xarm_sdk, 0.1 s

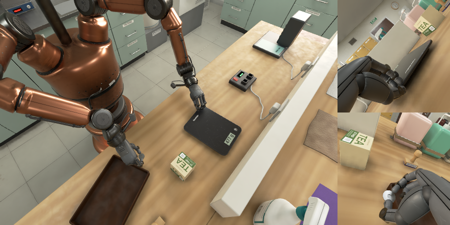R 629 -111 62, 17 35 -92, 90 -43 0, 10, tips 15 22 91, 15 53 92, 6 37 57, -9 35 50. L 634 245 23, 55 -24 -80, -73 33 -60, 6, tips 13 -29 104, 18 -46 105, 3 -48 105, -11 -44 102. Camera 857 -185 692, -39 39 -83, 72 69 -1
right.set_servo_cartesian([629.5, -110.7, 61.8, -179.9, -22.7, 64.2])
right.set_gripper_position(105)
right.move_thumb(14.8, 22.5, 90.7)
right.move_index(14.6, 53.4, 92.2)
right.move_middle(5.5, 36.8, 56.6)
right.move_ring(-8.5, 34.8, 50.0)
left.set_servo_cartesian([634.2, 245.3, 23.1, -143.3, 0.0, -114.0])
left.set_gripper_position(59)
left.move_thumb(13.2, -29.0, 103.6)
left.move_index(18.1, -46.2, 104.7)
left.move_middle(3.1, -48.3, 104.6)
left.move_ring(-10.7, -44.4, 101.9)

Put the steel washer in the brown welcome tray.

right.set_servo_cartesian([637.8, -164.4, 57.7, -179.9, -22.7, 64.2])
right.set_gripper_position(71)
right.move_thumb(14.4, 23.4, 89.6)
right.move_index(14.8, 49.4, 90.6)
right.move_middle(5.6, 36.8, 56.3)
right.move_ring(-8.5, 35.0, 49.8)
left.set_servo_cartesian([634.2, 244.9, 21.8, -143.5, 0.0, -114.0])
left.set_gripper_position(0)
left.move_thumb(12.8, -33.2, 102.5)
left.move_index(17.9, -43.1, 103.7)
left.move_middle(3.2, -46.5, 103.9)
left.move_ring(-10.5, -44.9, 102.4)
